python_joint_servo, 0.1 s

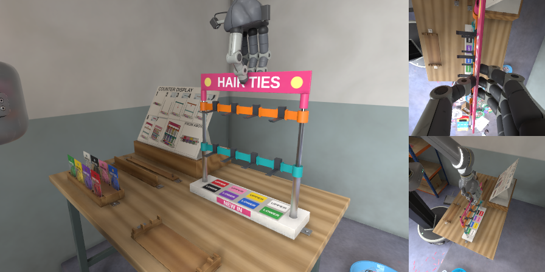R joints 24 28 -5 92 -14 63 -20, 591 -285 378, 8 -5 -100, 89 -45 9, 0, tips 0 -12 175, 30 10 177, 0 10 177, -30 9 178. Torso joints 868. Base. Camera -41 -343 375, 93 26 -25, 26 -96 -1
arm.servo_j([0.418, 0.495, -0.094, 1.611, -0.251, 1.105, -0.356])
arm.gripper.move(0.000)
arm.move_thumb(0.000, -0.012, 0.175)
arm.move_index(0.030, 0.010, 0.177)
arm.move_middle(0.000, 0.010, 0.177)
arm.move_ring(-0.030, 0.009, 0.178)
torso.move(0.868)
base.move(0.000, 0.000, 0.000)

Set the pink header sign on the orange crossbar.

arm.servo_j([0.419, 0.502, -0.093, 1.617, -0.245, 1.089, -0.351])
arm.move_thumb(0.000, 0.019, 0.157)
arm.move_index(0.030, -0.007, 0.170)
arm.move_middle(0.000, -0.007, 0.170)
arm.move_ring(-0.030, -0.011, 0.169)
